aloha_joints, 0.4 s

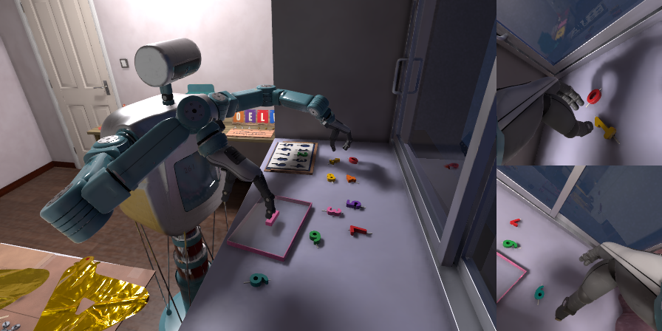R joints 98 52 -62 117 -108 99 -122, 471 -227 246, 0 0 -100, 100 0 0, 96, tips 15 -12 123, 21 106 124, 4 106 125. L joints 70 81 -67 101 53 -73 67, 477 528 65, -1 0 -100, -74 -67 1, 37, tips 15 -21 124, 21 -73 125, 4 -73 125. Torso joints 379. Base. Camera 774 -679 622, -48 75 -46, 86 51 -7
[1.218, 1.411, -1.178, 1.760, 0.920, -1.271, 1.168, 0.39, 0.015, -0.021, 0.124, 0.021, -0.073, 0.125, 0.004, -0.073, 0.125, 1.702, 0.910, -1.090, 2.038, -1.888, 1.720, -2.124, 1.00, 0.015, -0.012, 0.123, 0.021, 0.106, 0.124, 0.004, 0.106, 0.125, 0.379, 0.000, 0.000, 0.000]

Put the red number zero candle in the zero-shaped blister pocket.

[1.294, 1.175, -1.236, 1.441, 0.832, -1.319, 1.240, 0.42, 0.015, -0.019, 0.125, 0.021, -0.074, 0.126, 0.004, -0.075, 0.125, 1.702, 0.910, -1.090, 2.040, -1.887, 1.721, -2.122, 1.00, 0.015, -0.012, 0.123, 0.021, 0.106, 0.124, 0.004, 0.106, 0.125, 0.379, 0.000, 0.000, 0.000]
